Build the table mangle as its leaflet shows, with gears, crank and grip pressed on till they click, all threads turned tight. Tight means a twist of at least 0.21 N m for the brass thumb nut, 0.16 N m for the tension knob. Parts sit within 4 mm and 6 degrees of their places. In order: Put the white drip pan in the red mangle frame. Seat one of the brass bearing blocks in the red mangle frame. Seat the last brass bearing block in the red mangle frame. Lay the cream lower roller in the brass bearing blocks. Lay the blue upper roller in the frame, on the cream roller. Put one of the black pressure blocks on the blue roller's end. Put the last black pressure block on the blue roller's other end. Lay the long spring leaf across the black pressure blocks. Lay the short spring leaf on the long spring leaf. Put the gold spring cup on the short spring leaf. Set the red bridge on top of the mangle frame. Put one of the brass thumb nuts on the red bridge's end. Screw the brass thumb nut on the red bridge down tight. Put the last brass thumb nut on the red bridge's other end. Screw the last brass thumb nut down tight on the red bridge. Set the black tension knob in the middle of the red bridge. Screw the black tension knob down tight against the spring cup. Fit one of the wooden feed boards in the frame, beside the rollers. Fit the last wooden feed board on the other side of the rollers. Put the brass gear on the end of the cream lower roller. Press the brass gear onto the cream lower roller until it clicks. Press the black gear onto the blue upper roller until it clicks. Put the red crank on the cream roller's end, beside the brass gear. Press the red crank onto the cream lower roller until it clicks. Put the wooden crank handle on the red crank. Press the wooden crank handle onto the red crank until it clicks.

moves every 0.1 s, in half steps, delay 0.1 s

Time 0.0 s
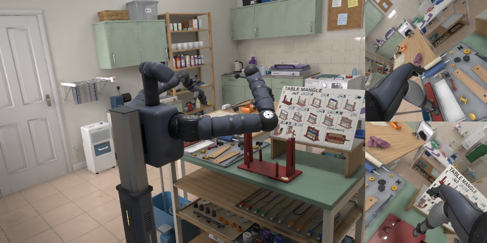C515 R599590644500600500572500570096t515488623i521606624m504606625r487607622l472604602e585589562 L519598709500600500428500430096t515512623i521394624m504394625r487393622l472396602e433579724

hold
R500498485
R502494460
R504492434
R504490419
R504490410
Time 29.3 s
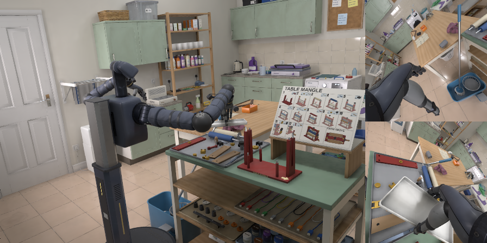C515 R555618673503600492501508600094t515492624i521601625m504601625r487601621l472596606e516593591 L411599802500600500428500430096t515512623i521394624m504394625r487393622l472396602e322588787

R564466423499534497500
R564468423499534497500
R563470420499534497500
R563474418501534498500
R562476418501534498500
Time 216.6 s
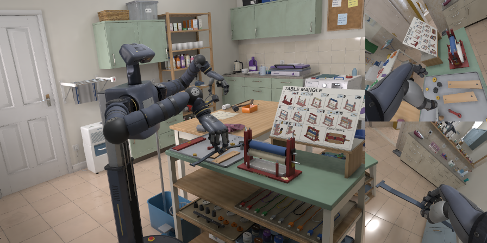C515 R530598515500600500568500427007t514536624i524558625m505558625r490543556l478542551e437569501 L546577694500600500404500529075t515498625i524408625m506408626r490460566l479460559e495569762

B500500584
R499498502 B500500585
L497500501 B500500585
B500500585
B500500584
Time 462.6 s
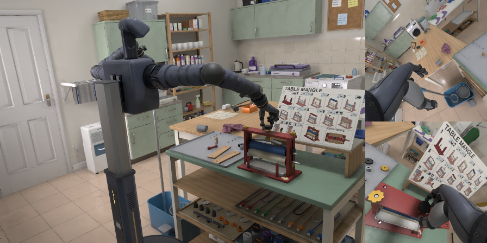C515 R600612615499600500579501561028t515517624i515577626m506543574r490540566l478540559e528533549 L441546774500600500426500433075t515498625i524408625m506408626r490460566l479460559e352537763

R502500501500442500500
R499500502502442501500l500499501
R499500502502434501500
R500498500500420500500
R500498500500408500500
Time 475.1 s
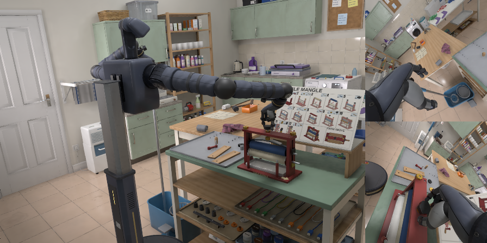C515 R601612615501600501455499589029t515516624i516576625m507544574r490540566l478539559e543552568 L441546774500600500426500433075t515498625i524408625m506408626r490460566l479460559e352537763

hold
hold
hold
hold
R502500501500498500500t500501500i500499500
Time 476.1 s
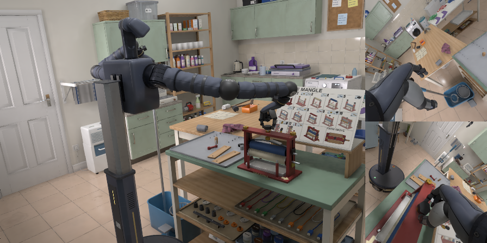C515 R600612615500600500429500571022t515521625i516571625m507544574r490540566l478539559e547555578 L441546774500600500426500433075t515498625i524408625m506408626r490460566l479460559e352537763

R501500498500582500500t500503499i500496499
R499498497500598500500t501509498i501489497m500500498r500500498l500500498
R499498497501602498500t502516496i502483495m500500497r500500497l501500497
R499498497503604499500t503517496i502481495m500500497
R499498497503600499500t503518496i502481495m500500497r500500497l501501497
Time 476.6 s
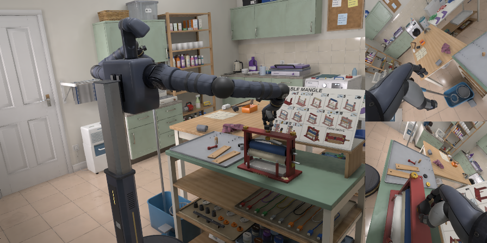C515 R601612615500600499490501600019t514523624i516570625m507544572r490540564l479539558e537547560 L441546774500600500426500433075t515498625i524408625m506408626r490460566l479460559e352537763

R498498499501586498500t503517496m500500497r500500497
R498498499501570498500m500500497l500500498e477464477
R498498499501560498500m500500497r500500497l500500498
R498498499500558500500
R498498499500556500500m500500497r500501497l500501498
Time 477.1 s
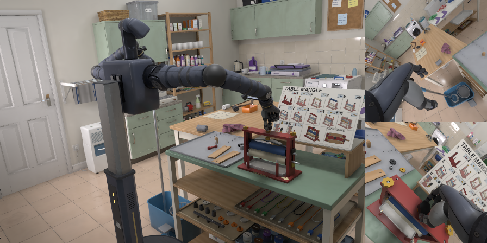C515 R600612615500600499561501580018t514524624i515570625m507544567r490540560l479540554e529534550 L441546774500600500426500433075t515498625i524408625m506408626r490460566l479460559e352538764

R498498499501554498500
R498498499501554498500m500500497r500501498l500501498
R498498499500560500500
R499498502500568500500
R500498500499576497500m500501499r500501499l500501499
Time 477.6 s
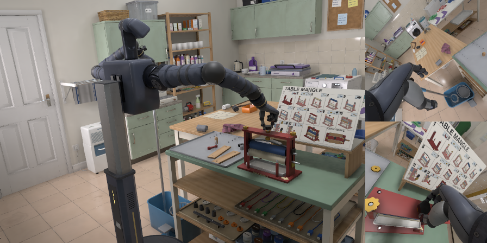C515 R600612615499600500592501539018t515524624i515570625m507544563r490541557l478541551e529532550 L441546774500600500426500433075t515498625i524408625m506408626r490460566l479460559e352538764

R500498500499588497500
R500498500500598500500
R501498503500602500500r499501499e543570551
R502498501498602499500t502513497i502485496
R502498501498602499500t501505499i501495499r500501500
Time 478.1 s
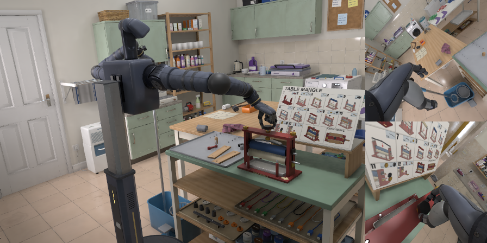C515 R600612615500600501591501458019t515524624i515570625m507545563r490542556l478542550e536546557 L441546774500600500426500433075t515498625i524408625m506408626r490460566l479460559e352537764

R499498502497596501500t501500500i500502500r501499501
R499498502497562501500t501499500i500503500
R499498502499518502500t501498500i500504500
R498500499499466502500t501497500i500504500
R499500497500422500500t501496500i500504500m500499505r500499504l500498504
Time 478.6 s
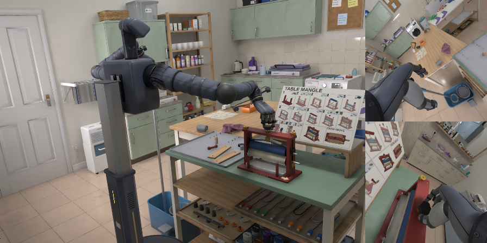C515 R601612615500600500548500412023t515521624i515573625m507545563r491542556l478542550e543557571 L441546774500600500426500433075t515498625i524408625m506408626r490460566l479460559e352537763

R499500497500402500500t500497500m500498507l501497504
R496500498500398500500m500499508r499499507l500499504
R498500499500398500500m500500506l500500502
R499500502501400503500m500500504r499500504l500500502
R499500502501406503500m500500503r500500502
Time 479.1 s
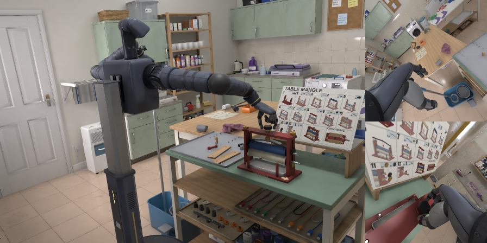C515 R600612615500600499597500477028t515517624i515577625m507544571r490540563l478540555e534542555 L440546774500600500426500433075t515498625i524408625m506408626r490460566l479460559e352537763

R498500499502414501500r500500502l500500502
R501498498503424499500
R501498498503436499500l500500502
R501498498502442501500
R502500501502446501500l501500501
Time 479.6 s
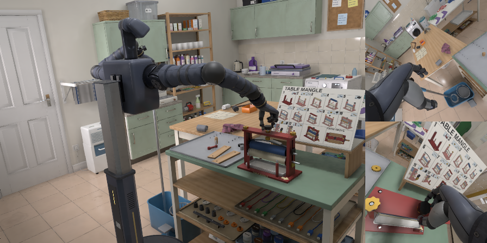C515 R600612615500600499587501550028t515517624i515577625m507544574r490540566l478540558e529532550 L441546774500600500426500433075t515498625i524408625m506408626r490460566l479460559e352537763

R502500501501446498500l501500501
R502500501500444500500
R500498500500442500500l500499501
R499500502502438501500
R499500502502426501500
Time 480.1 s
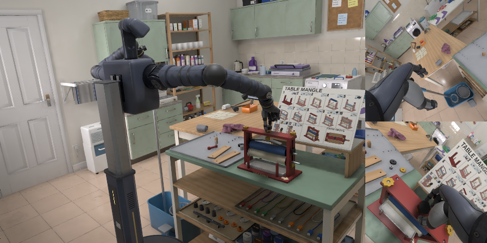C515 R600612615500600499551501586028t515517624i515577625m507544574r490540566l479539559e530535551 L441546774500600500426500433075t515498625i524408625m506408626r490460566l479460559e352537763

R499500502500414500500
R500500500500404500500
R500500500500400500500e552562572
R500502500500400500500
R502500501498406499500
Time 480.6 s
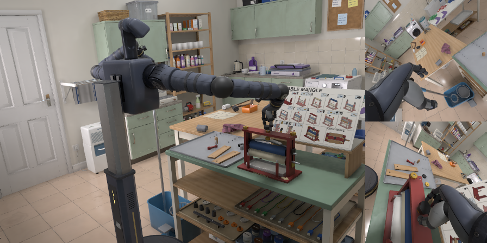C515 R600612615500600501474500597028t515517624i515577625m507544574r490540566l478539560e539550563 L441546774500600500426500433075t515498625i524408625m506408626r490460566l479460559e352537763

R499500502497440501500
hold
hold
hold
hold
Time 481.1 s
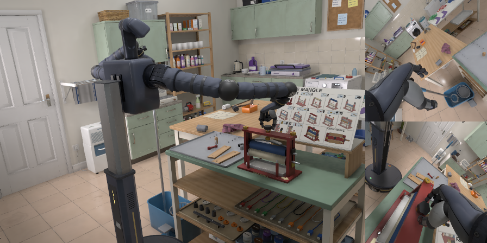C515 R600612615500600500434500576028t515517624i515577625m507544574r490540566l478539560e546555576 L441546774500600500426500433075t515498625i524408625m506408626r490460566l479460559e352537763

hold
R501500503500496500500t500505500i500495500
hold
R498500499500500500500t500505500i500495500
R499500497500510500500t500504500i500495500
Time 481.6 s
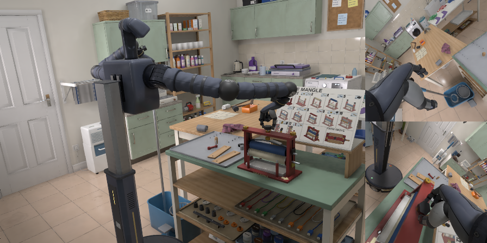C515 R601612615500600500433500575023t515521624i515573625m507544574r490540566l478539560e547555576 L441546774500600500426500433075t515498625i524408625m506408626r490460566l479460559e352537763

R499500497500546500500t500499500i500495500
R501500498498580499500t500501500i500499500
R499498497500596500500t501508498i501493498m500500499r500500499l501500499
R499498497501602498500t501515497i501486496m500500497r500500497l501500497
R501498498501602498500t502519496i502481495
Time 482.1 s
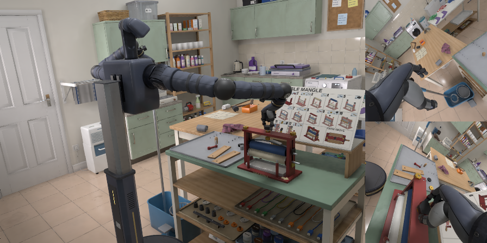C515 R600612615500600499477501597020t514522624i516571626m507544574r490540566l478539560e539550563 L441546774500600500426500433075t515498625i524408625m506408626r490460566l479460559e352537763

R501498498501598498500i502481495m500500497r500500497l501500497
R501498498501584498500t502517496i502481495m500500497r500500497l501501497
R500498500501566498500m500500497
R501498498501558498500m500500497r500500497l500500498
R501498498501556498500m500500497r500501497l500500498e491484492
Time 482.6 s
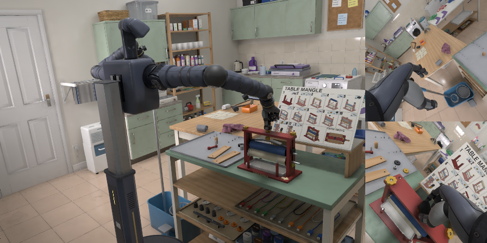C515 R600613615500600499554501584018t515524624i515570625m507544569r490540561l479540555e530535551 L441546774500600500426500433075t515498625i524408625m506408626r490460566l479460559e352537763

R500498500501554498500
R500498500500554500500i503481495m500500497r500501498l500501498
R500498500500556500500
R500498500500562500500m500501498r500501498
R500498500501572498500
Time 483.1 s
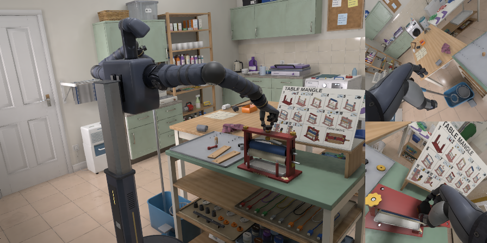C515 R600613615499600499588501547018t515524624i516570625m507544565r490541558l479540552e529532550 L441546774500600500426500433075t515498625i524408625m506408626r490460566l479460559e352537763

R500498500501582498500m500501498l500501499
R500498500501592498500r499501499
R500498500500598500500
R500498500498600499500
R500498500498600499500t501512497i501488497
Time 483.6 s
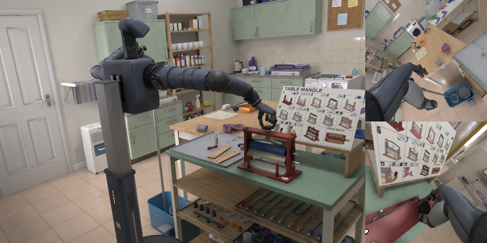C515 R600613615500600501596500472019t515523624i516570625m507545562r490542556l478541551e534543556 L441546774500600500426500433075t515498625i524408625m506408626r490460566l479460559e352537763

R500498500500602500500t500503500i500497500
R500498500499590502500t501500500i500502500e535552570
R499498502497554501500t501499500i500503500
R499500502497508501500t501498500i500504500
R499502497499454502500t501496500i500504500m500500501r500499501l500500501
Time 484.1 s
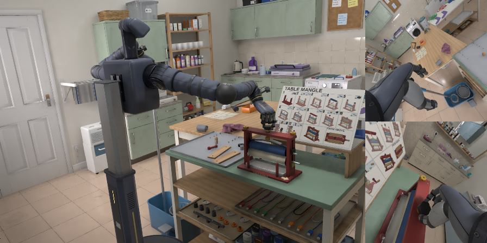C515 R601612615501600500548500412023t514521625i516572626m507545562r490542556l478541551e543558571 L441546774500600500426500433075t515498625i524408625m506408626r490460566l479460559e352537763

R497500497502416501500t501496500m500499506r500499504l500499504
R497500497502402501500m500498507l500499503
R498500499500398500500t500499500i499501500m500498508r500499507l501498505
R499500502499398502500m499500506l501500503
R499500502501400503500r500499505l500500503
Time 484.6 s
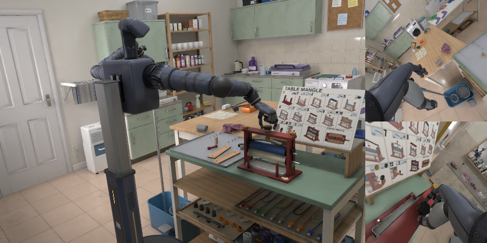C515 R601612615500600499593499462028t515517624i516576626m507543569r490541561l478540555e536546557 L440546774500600500426500433075t515498625i524408625m506408626r490460566l479460559e352537763

R497500501502408501500m500501502r500500502l500500502
R498500499502416501500
R499500497502426501500m500500501r500500501
R501498498503438499500l501500501
R503498499503444499500
